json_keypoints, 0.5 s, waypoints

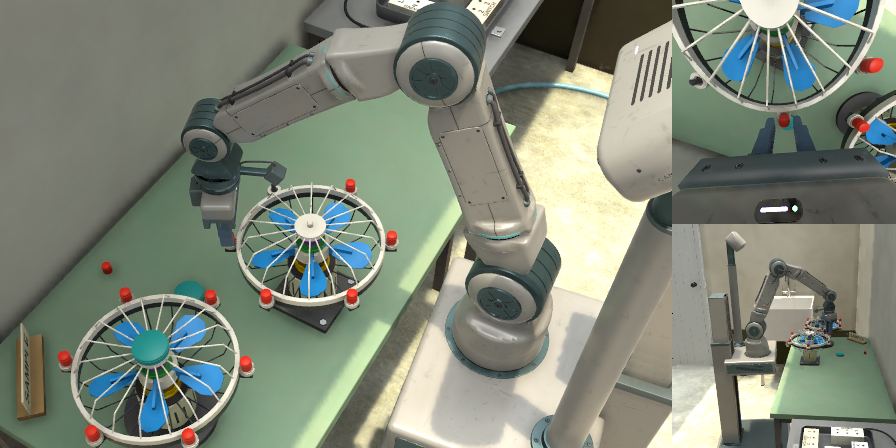R 506 47 180, 0 0 -100, -37 93 0, 25. Base. Camera 34 746 1199, 24 -59 -77, -93 -37 0
{"arm": {"points": [505.7, 47.5, 299.7, 514.6, 26.2, 179.7, 497.7, 68.4, 179.6]}, "base": [0.0, 0.0, 0.000]}

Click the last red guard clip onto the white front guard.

{"arm": {"points": [586.1, 61.7, 287.8, 593.4, 35.6, 167.9, 580.0, 87.4, 167.7]}}
